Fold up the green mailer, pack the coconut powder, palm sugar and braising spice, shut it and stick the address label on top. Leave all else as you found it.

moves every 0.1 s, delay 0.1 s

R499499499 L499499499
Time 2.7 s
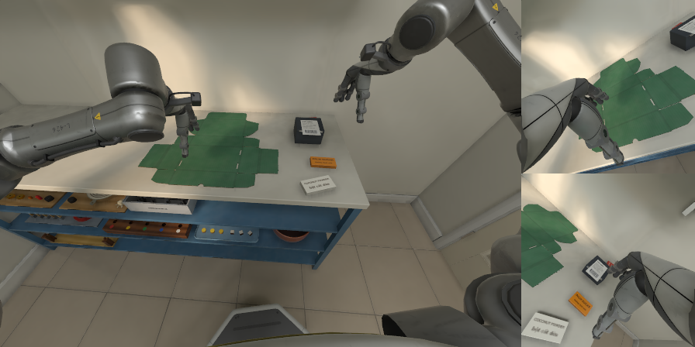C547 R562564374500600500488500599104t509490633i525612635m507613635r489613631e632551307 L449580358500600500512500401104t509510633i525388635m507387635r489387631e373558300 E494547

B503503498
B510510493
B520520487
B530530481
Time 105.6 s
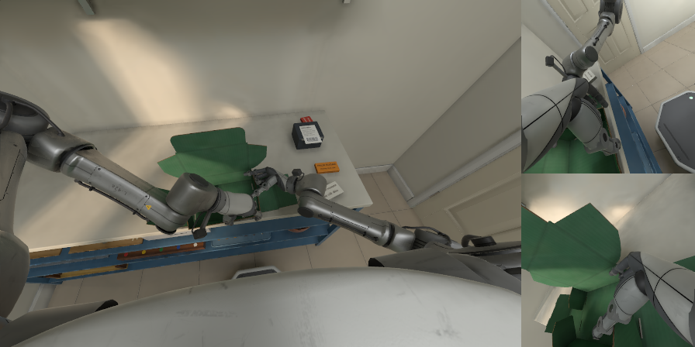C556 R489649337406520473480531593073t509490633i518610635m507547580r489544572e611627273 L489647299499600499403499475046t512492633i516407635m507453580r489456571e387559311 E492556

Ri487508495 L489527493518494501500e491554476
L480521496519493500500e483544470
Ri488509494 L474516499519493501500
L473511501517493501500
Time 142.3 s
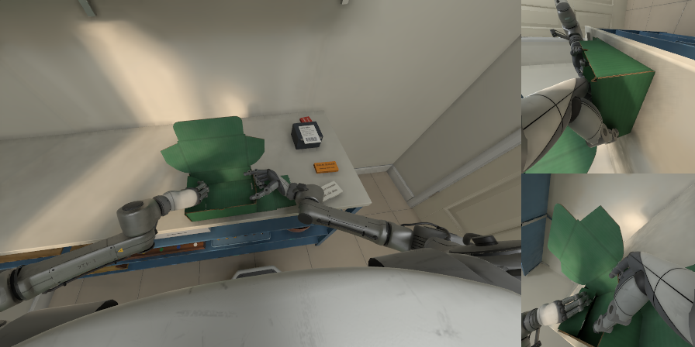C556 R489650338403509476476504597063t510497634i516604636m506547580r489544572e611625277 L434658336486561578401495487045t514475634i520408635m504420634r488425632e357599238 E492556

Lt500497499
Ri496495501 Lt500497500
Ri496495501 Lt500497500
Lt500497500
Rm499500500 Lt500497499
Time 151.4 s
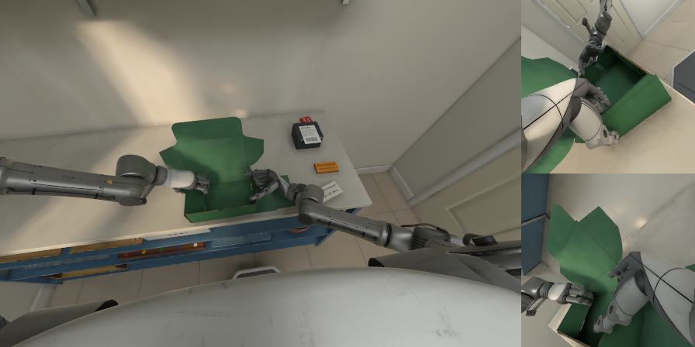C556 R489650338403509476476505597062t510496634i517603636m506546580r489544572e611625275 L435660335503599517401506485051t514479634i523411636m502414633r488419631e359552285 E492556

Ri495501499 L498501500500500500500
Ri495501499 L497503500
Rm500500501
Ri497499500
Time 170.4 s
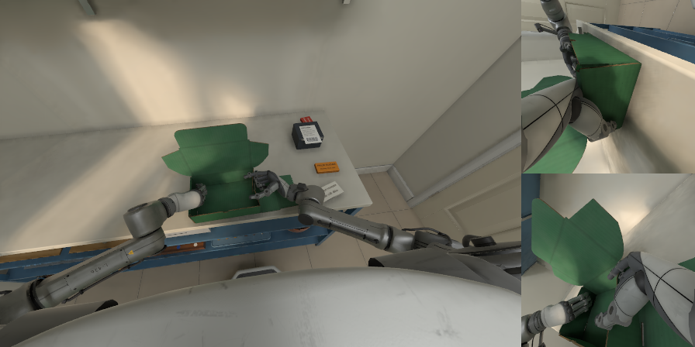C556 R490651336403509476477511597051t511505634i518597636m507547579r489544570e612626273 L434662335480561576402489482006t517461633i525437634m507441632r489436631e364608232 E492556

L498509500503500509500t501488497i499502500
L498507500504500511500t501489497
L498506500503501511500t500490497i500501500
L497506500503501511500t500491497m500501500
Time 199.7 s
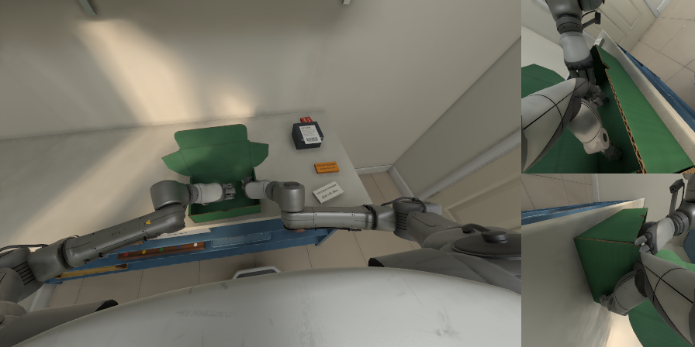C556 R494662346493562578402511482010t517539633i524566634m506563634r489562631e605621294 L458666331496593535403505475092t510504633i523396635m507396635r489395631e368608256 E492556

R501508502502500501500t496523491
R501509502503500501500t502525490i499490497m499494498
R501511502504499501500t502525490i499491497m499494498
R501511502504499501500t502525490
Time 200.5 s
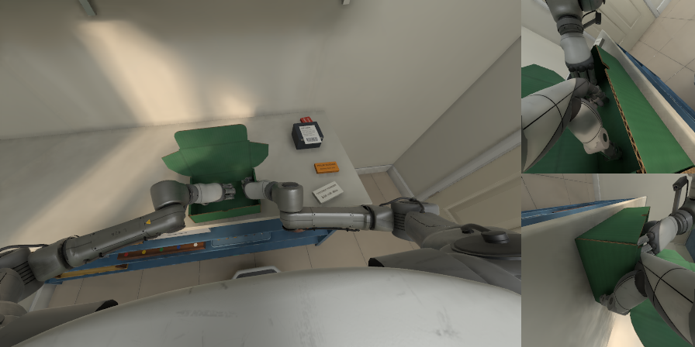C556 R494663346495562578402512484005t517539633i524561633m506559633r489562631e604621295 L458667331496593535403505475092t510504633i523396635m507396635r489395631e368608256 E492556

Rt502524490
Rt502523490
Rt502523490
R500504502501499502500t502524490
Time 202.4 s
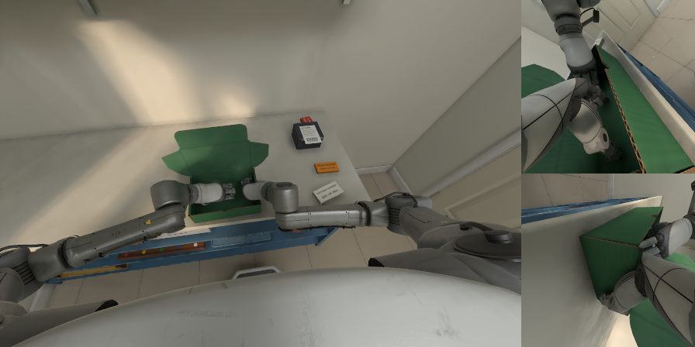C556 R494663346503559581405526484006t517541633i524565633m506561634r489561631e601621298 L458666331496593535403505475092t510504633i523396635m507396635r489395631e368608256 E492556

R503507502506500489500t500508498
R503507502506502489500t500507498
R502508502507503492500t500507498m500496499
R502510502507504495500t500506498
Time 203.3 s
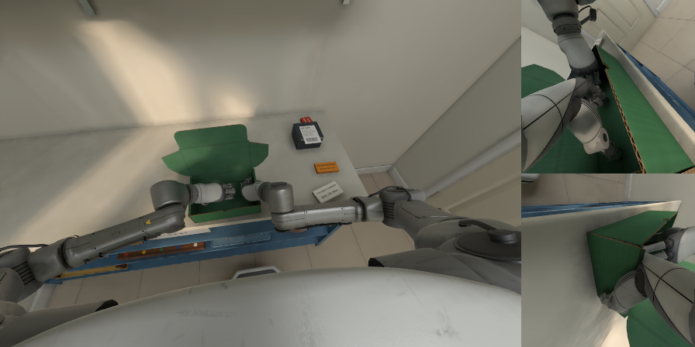C556 R495663347507555583410539482008t517542632i524569635m506563635r489560631e598619303 L458667331496593535403505475092t510504633i523396635m507396635r489395631e368608256 E492556

Rt500506498
hold
R502511502507505497500
R501509502506505497500
R501508502505504497500
R501507502505504497500
hold
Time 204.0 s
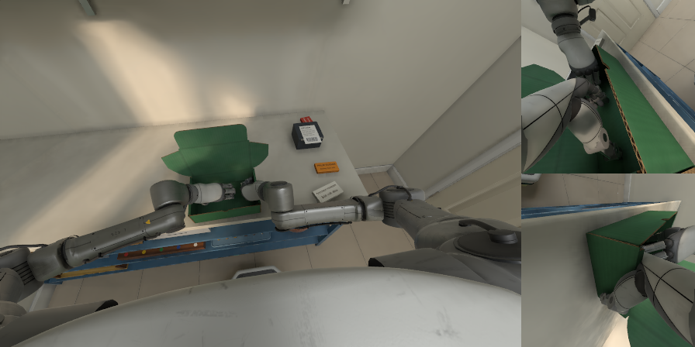C556 R495663346506556583410539481007t517542632i524568635m506563635r489560631e598619303 L458666331496593535403505475092t510504633i523396635m507396635r489395631e368608256 E492556

R501509502507505497500
R501511501508505497500
R501512501508504497500
R501514501509504497500
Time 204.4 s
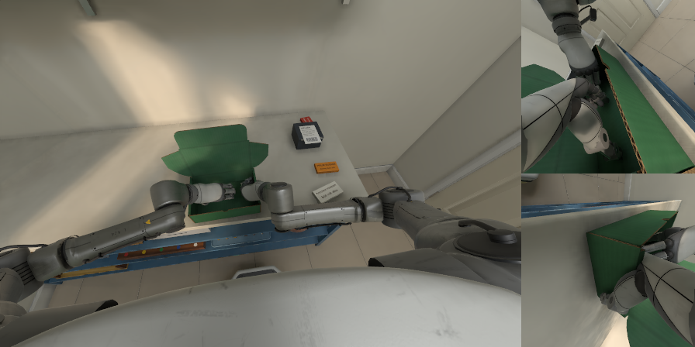C556 R495663347507555584410539482008t517542632i524569635m507563636r489560631e598620302 L457667331496593535403505475092t510504633i523396635m507396635r489395631e368608256 E492556

R501515501510505497500
R501515501511505497500
hold
R501516501509505497500
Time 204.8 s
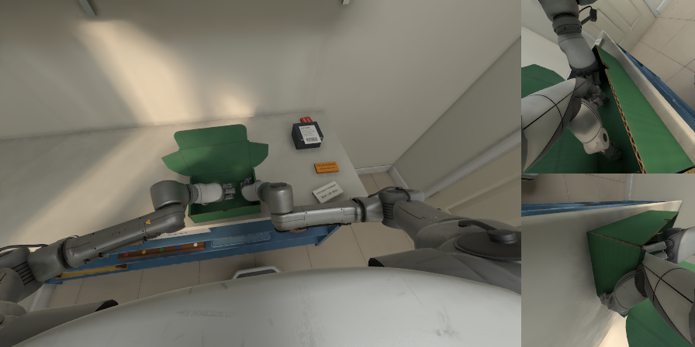C556 R494662347507553585410539482008t517542632i525569635m507563636r489560631e597620302 L457667331496593535403505475092t510504633i523396635m507396635r489395631e368608256 E492556

hold
hold
hold
R502513501506505498500t500503499i500497499m500497499
R503510501504505499500t500501500i500499500m500499500
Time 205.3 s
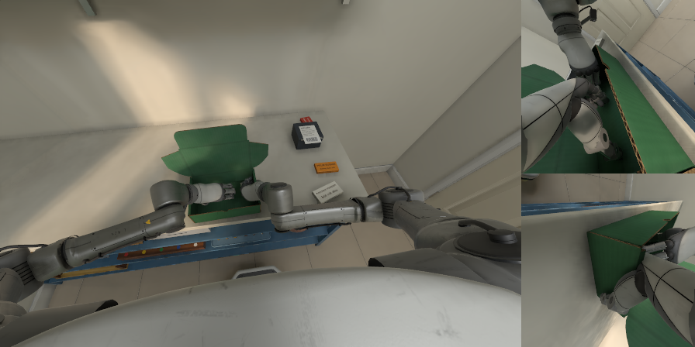C556 R494663347507553584410540482008t517542632i525569635m507563636r489560631e597620302 L457667331496593535403505475092t510504633i523396635m507396635r489395631e368608256 E492556

R503506502503505499500t500499500i500501500m500501500r500501500
R504502503503504499500i500501500m500501500
R504498504501503500500t500499500m500501500r500502500e500499501
R503496503499502501500t500499500i500500499r500502500
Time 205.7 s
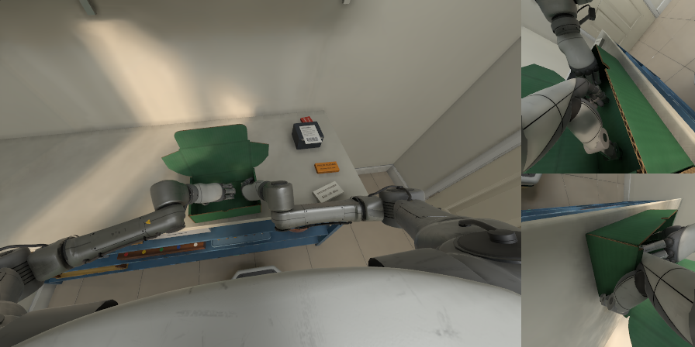C556 R496663346508557582409538482012t517540632i525572635m506566636r489561631e598619302 L458666331496593535403505475092t510504633i523396635m507396635r489395631e368608255 E492556

R503497503499502501500t499495500i500503500m500504499r500505500
R502497501500501501500t499496501i500501500m500502499r500504500
R498493499499501507500t499493501i500503500m500506498r500507500
R494487497497501514500t499493502i500503500m500506499r500509500
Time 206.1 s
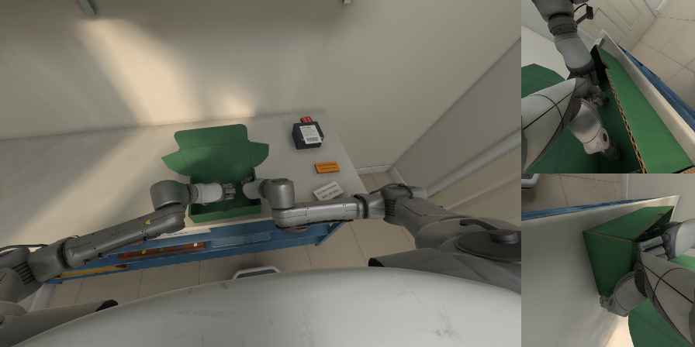C556 R496662347509559580409537483020t516537632i525576635m507571636r489565631e599618303 L458666330496594535403505475092t510504633i523396635m507396635r489395631e368608255 E492556

R495484496491502511500t499494501i500503500m500504499
R498485497485503505500t499496501m500500501
R499485497482504500500i500499500
R500485496481504499500t500498500m500498500
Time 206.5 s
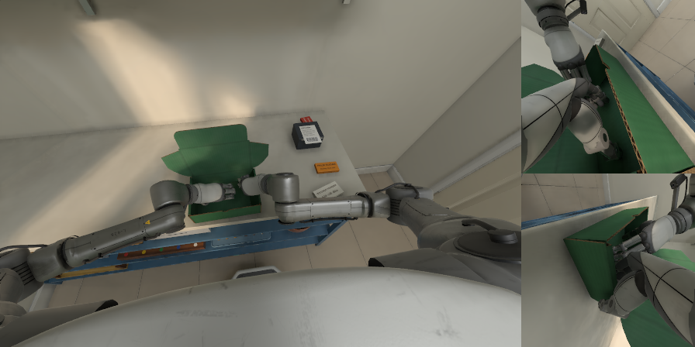C556 R494656345503569572404522482032t515529634i525581636m507575635r489574631e601616304 L458666331496594535403505475092t510504633i523396635m507396635r489395631e368608255 E492556

R501484495480504500500i500497500
R502485496480504500500
R502485496481504499500
R502485495481503499500i500498499
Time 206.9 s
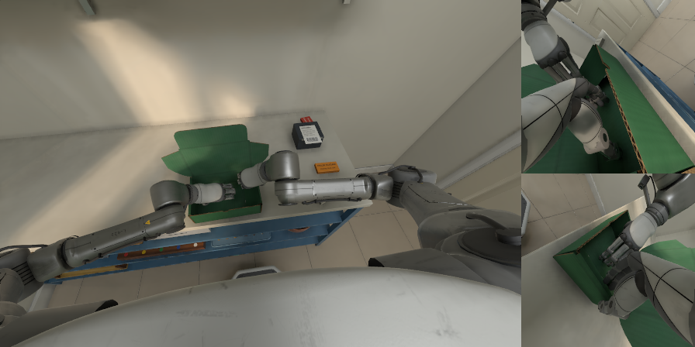C556 R495651342507586551403518482033t515528634i525579636m507574635r489574631e600608313 L458666330496594535403505475092t510504633i523396635m507396635r489395631e368608255 E492556

R503486495480503498500
R503487495480503498500t500501500i500498500m500499500r500498500
R503488495480503499500t501504500i500497500m500496500r500495500
R503489495482503499500m500496500r500495500
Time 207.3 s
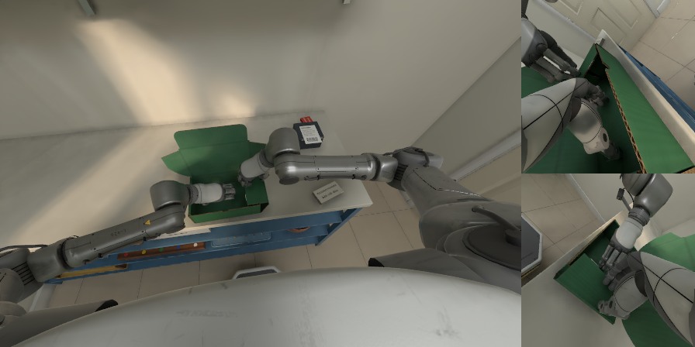C556 R496645339511596525403516482031t515528634i525577635m507573635r489574631e600599320 L458666330496594535403505475092t510504633i523396635m507396635r489395631e368608255 E492556

R502493497488502499500t501504500i500496500m500496500r500495500
R500498499t501503500m500496500r500495500
R499502500t500503500i500497500m500496500r500495500
R499502500t500503500i500496500m500495500r500495500
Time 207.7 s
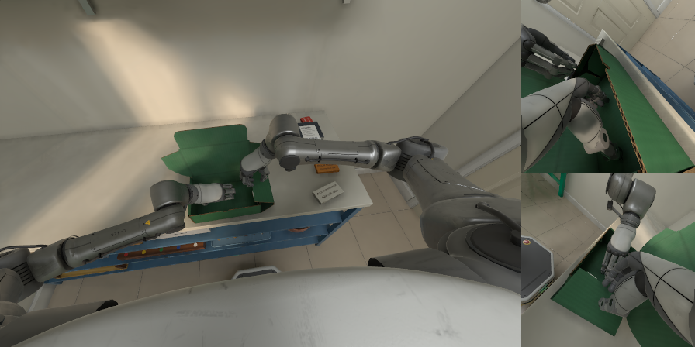C556 R496642337513599508403514482021t516533634i525572635m507568635r489567631e599594323 L458666330496594535403505475092t510504633i523396635m507396635r489395631e368608255 E492556

R499502500t501503500m500495500r500495500
Rt501503500i500497500m500495500r500495500
R499501499t501503500i500496500m500495500r500495500
R499501499t501503500m500495500r500495500
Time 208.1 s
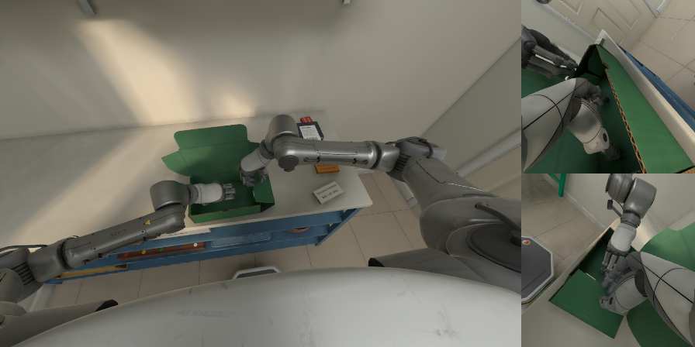C556 R496643337513599508403514482013t516536634i525568635m507562635r489561632e599595323 L458666330496594535403505475092t510504633i523396635m507396635r489395631e368608255 E492556

Rt501503500i500496500m500495500
R500501500t501503500i500496500m500496500
Rt500503500i500496500
Rt500503500i500496500
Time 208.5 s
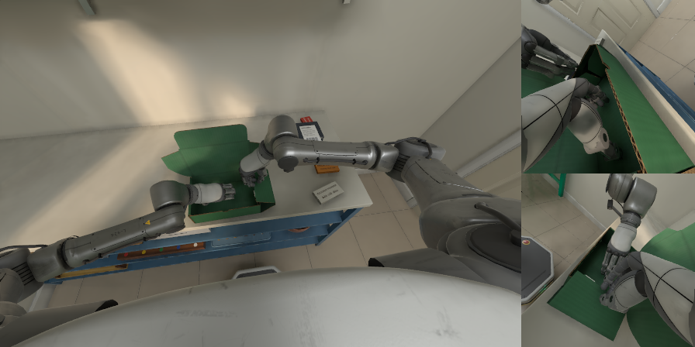C556 R496643337513599508403514482003t517540634i525563635m507556635r489556632e598595323 L458666330496594535403505475092t510504633i523396635m507396635r489395631e368608255 E492556

Rt501503500i500496500
Rt501503500i500496500
R501500500t500503500i500496500
R502500500i500499500m500499500
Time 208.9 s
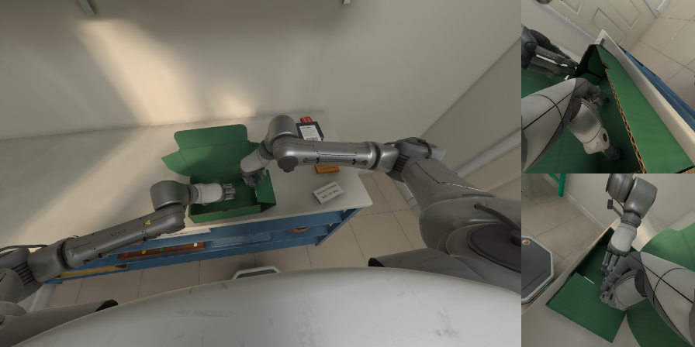C556 R496643337513599508403514482000t517544634i525558635m507555635r489556632e598595323 L458666330496594535403505475092t510504633i523396635m507396635r489395631e368608255 E492556

Rt501511496i499495498m500496498
Rt502521491i497489495m499493497
Rt502523489i497488494m499493496
Rt501513495i499492497m500496498
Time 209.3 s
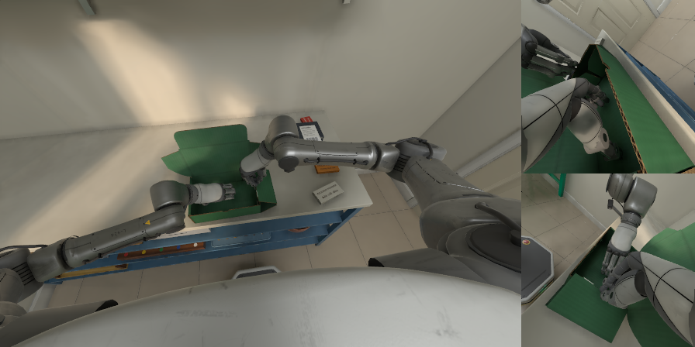C556 R496643337513599508403514482000t518547633i525557635m507554635r489556632e599595323 L458666330496594535403505475092t510504633i523396635m507396635r489395631e368608255 E492556

R500497501504500501500t501505498i500498499m500503500r499505501
R499492503511499503500t496479504i502521505m501525505r499521504
R499489505517498504500t492454503i504543503m501544504r500544503
R499487505519497504500t491447500i501547499m500551500r500545499
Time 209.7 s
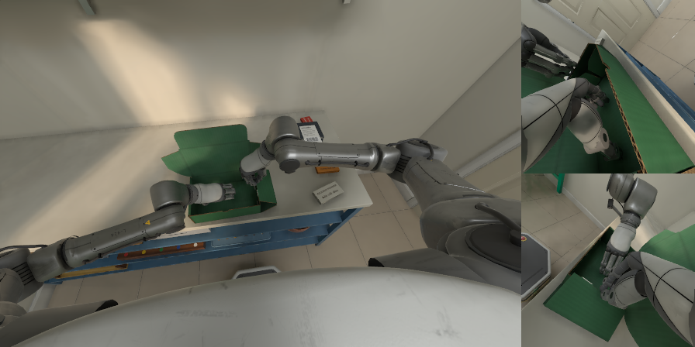C556 R496642338511598514402513483001t518545634i525563637m507560636r488564633e600595322 L458666330496594535403505475092t510504633i523396635m507396635r489395631e368608255 E492556

R499489504519497505500t494463496i498530495
R499491502519498505500t497482496i497515496m499516496r500514497
R500496498519498504500m500505498r500507498
R500499494519498504500t500498499m500502499
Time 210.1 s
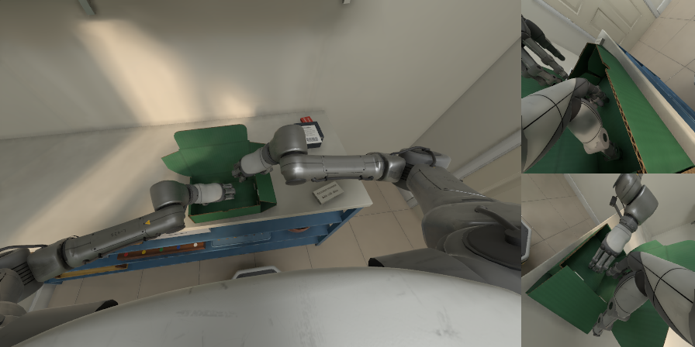C556 R495637341503592540402511483101t509491634i525607637m507611636r488609633e603599318 L458666330496594535403505475092t510504633i523396635m507396635r489395631e368608255 E492556

R501505489519497504500
R502511483519498504500
R503516479520498503500
R503518477520498503500
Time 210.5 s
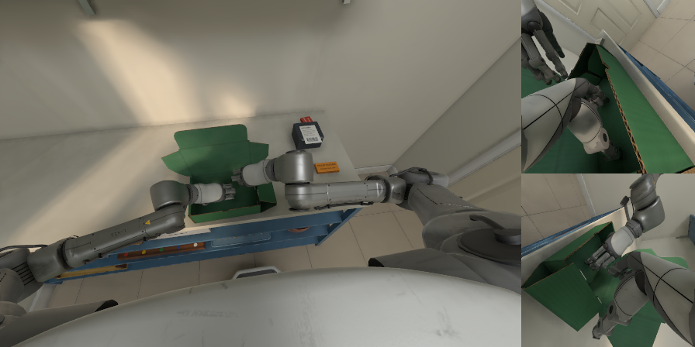C556 R495638337497578563402510482104t509490633i525610636m507613635r488613631e605610307 L458666330496594535403505475092t510504633i523396635m507396635r489395631e368608255 E492556

R503515481515498502500
R502508489508499501500
hold
hold
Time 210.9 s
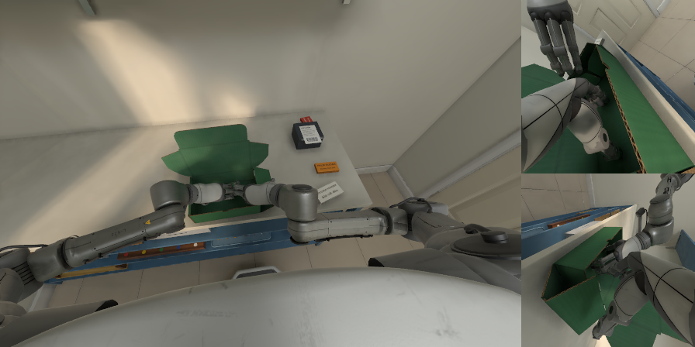C556 R496643331493563578402511482104t509489633i525610636m507613635r488613631e608620292 L458666331496593535403505475092t510504633i523396635m507396635r489395631e368608255 E492556

hold
R502503504497499507500t501507501i500499500m500496500r500497500
R505505508494499513500t502511501i500496500m500493500r500493500
R509507510493499516500t501508501i500494499m500490500r500491500
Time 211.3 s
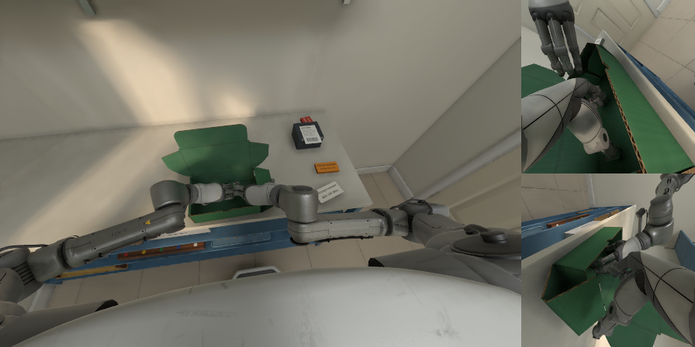C556 R496643331490563577402507482102t509491633i525608636m507612635r488612631e609619291 L458666330496594535403505475092t510504633i523396635m507396635r489395631e368608255 E492556

R510507510493499516500t501506500i500496498m500495500r500490500
R510507510493499516500t501504500i500497498m500495500r500495500
R509506510493498516500t500505500i500504499m500498500r500497500
R509507511493498516500t501514500i500498501m500494500
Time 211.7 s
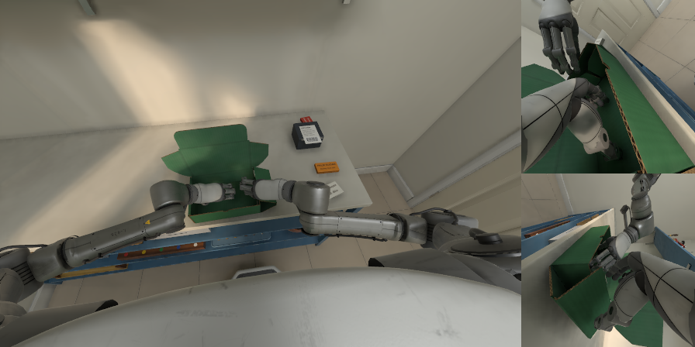C556 R499646335475567570403483481083t511502634i524600635m506603635r488601631e618617283 L458666331496594535403505475092t510504633i523396635m507396635r489395631e368608255 E492556

R510508511494499516500t500501500i500497500m500498500
R510508511494499516500t499496500m500499500
R510507511493499516500
R510507511493499516500
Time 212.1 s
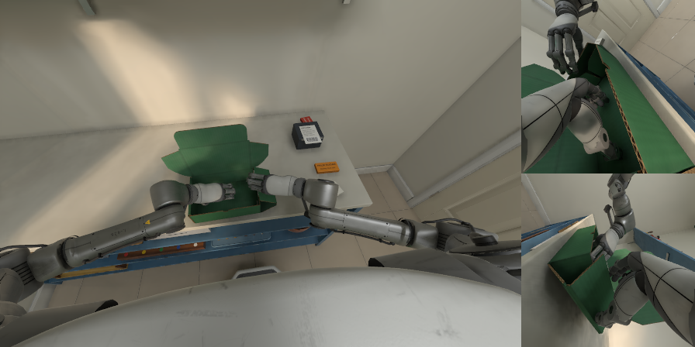C556 R502649339458566562410460482077t511506634i524598636m506599635r488600631e622617275 L458666331496594535403505475092t510504633i523396635m507396635r489395631e368608255 E492556

R508509510494499515500
R499514506496499511500
R490516503497500507500
R486506500m500499500
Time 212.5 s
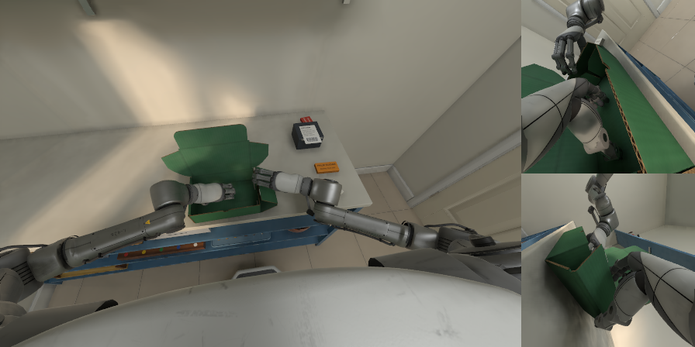C556 R504653343444561556421441485080t511503634i524598635m506599635r488600631e621619273 L458666331496594535403505475092t510504633i523396635m507396635r489395631e368608255 E492556

R487493499
R487486498
R486486497
R485488497
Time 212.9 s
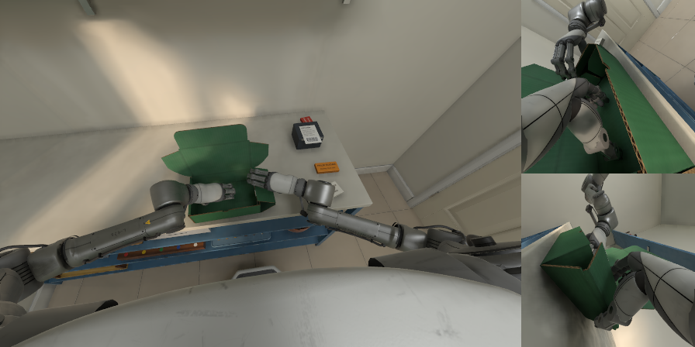C556 R499652343442560555422439486080t511503634i524598635m506599635r488600631e618622273 L458666331496594535403505475092t510504633i523396635m507396635r489395631e368608255 E492556

R485489497t500501500
R483491497
R484494497t500501500i500498500m500498500r500498500
R490498499501500496500t500501500i500495500m500495500r500495500
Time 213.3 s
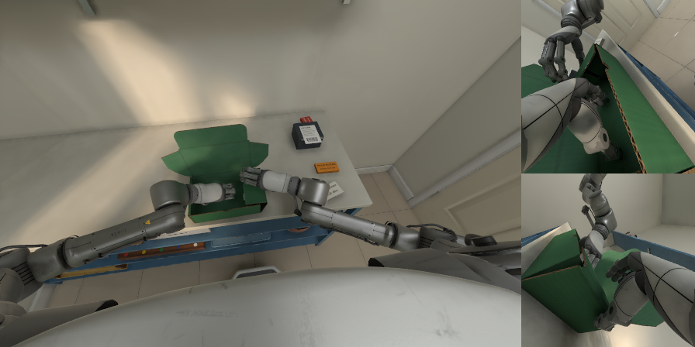C556 R492648342442560555422439486081t511502634i524598635m506599635r488600631e614624275 L458666331496594535403505475092t510504633i523396635m507396635r489395631e368608255 E492556

R497502501501500491500t500501500i500492500m500492500r500492500
R501504503502500489500i500490500m500490500r500490500
R501505503502500489500i500490500m500489500r500490500
R501505503502500489500t500505501i501500500m500501500r500495500
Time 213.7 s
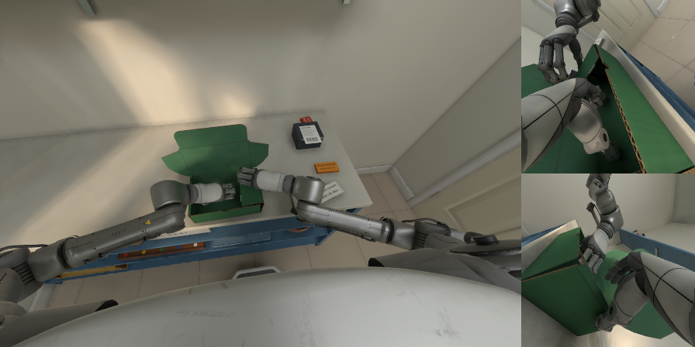C556 R490649342449565556416447485073t511501634i524590635m506590635r489591631e613623279 L458666331496594535403505475092t510504633i523396635m507396635r489395631e368608255 E492556

R501505503502500488500t501514501i500498500m500502500
R500505503502499488500t501525499i499493499m500499499
R500504503501499488500t502530497i499487498m500494499
R500505502501500491500t500523497
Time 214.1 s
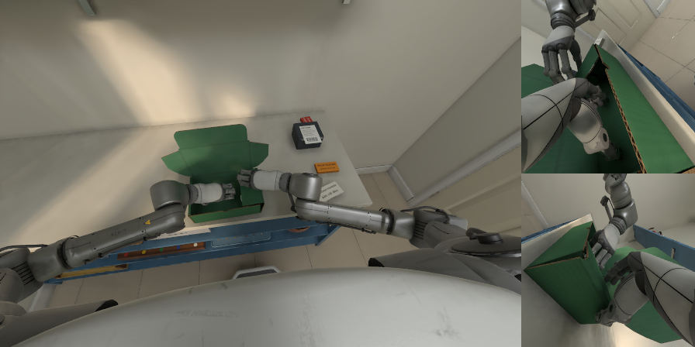C556 R491651343460571558409462483056t512513635i524584635m506588635r489586631e613619287 L458666331496594535403505475092t510504633i523396635m507396635r489395631e368608255 E492556

R500506501501500494500t501523494i499483497m500486498r500497500
R499508500t500514496i500488499m500488499r500494500
R498510500t500513496m500491499r500491500
R496512499499500499500t500518495i500494499m500495500r500490500
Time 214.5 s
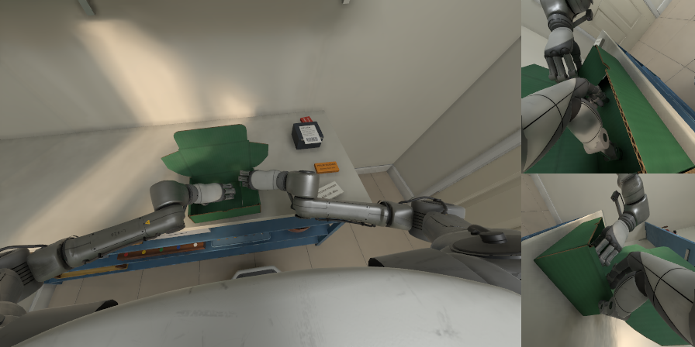C556 R492653344467573560406472483025t515529632i524568633m506574633r489583631e613616291 L457666330496594535403505475092t510505633i523397635m507396635r489395631e368608255 E492556

R496511499500500499500t500519495r500491500
R497509499502500497500t501523493i499492498m500493499r500492500
R497507499503500495500t501524492m500493499r500492500
R496506499504500494500t500523493i500494499r500494500
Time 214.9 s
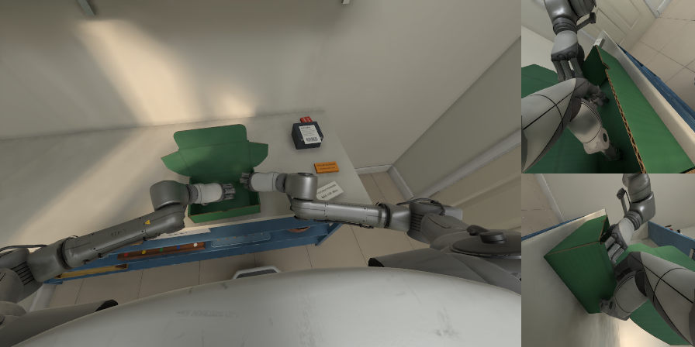C556 R492657345470573561405475483017t516532632i524563632m506568633r489571631e612618291 L457666331496594535403505475092t510505633i523397635m507396635r489395631e367608255 E492556

R496507499505500494500t500521493
R496507499505501494500t499520493
R496507500504501494500t501518494i499495498
R496507500504500494500t501521494i499491497m500495500r500497500
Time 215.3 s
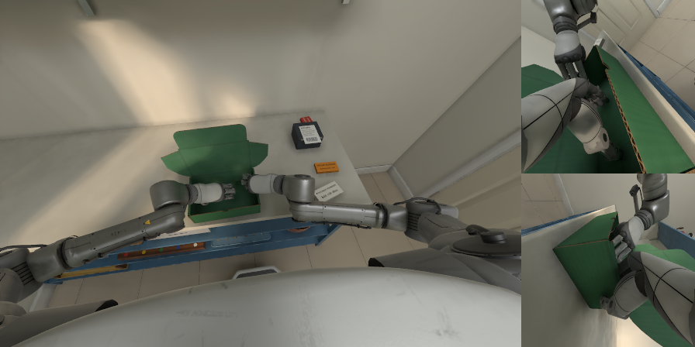C556 R493658345477571567403485482009t516536631i524559632m506562632r489565631e610618292 L457666331496594535403505475092t510505633i523397635m507396635r489395631e367608255 E492556

R496507500505500494500t501521493i499491497r500495500
R497507500505500494500t501521493
R498508501504500494500t501521493i499493498
R499509502504500493500t501521493
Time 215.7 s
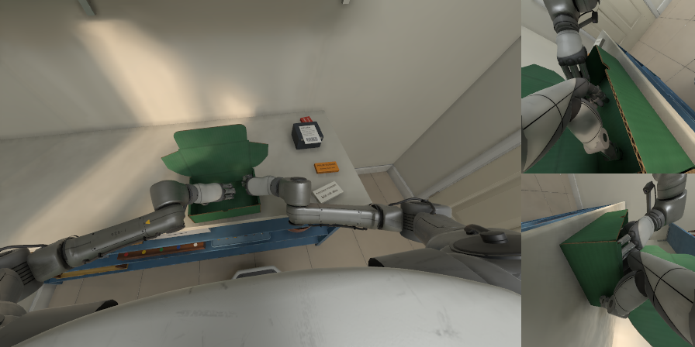C556 R493659345484568572402495482005t517537632i523557632m506559633r489561631e608619292 L457666331496593535403505475092t510505633i523397635m507396635r489395631e368608255 E492556

R500509503504500493500t501520492i499492497
R501509503504500493500t501520493i499491496
R501509503504500493500t501522492i499487495m500495499r500498500
R502509503503500495500t501522492r500496500
